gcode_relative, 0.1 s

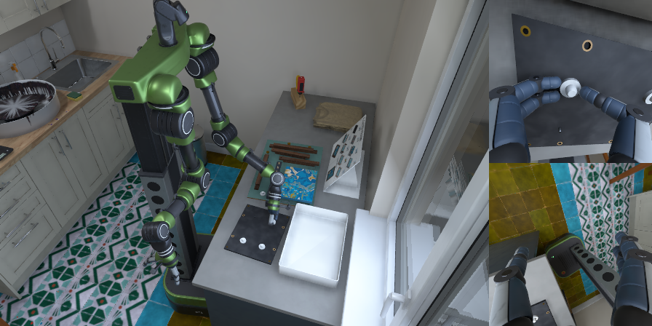R 21 -494 196, -35 -1 -94, -89 32 33, 126, tips 0 -75 146, 12 74 147, -12 74 147. L 431 -55 13, -1 -13 -99, -13 -98 13, 25, tips 0 21 129, 12 -21 131, -12 -22 131. Base. Camera 491 -1180 1443, -12 73 -67, 99 14 -3

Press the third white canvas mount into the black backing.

T2 G91 G1 X0.0 Y0.0 Z0.0 A0.0 B0.0 C0.0 S28.5
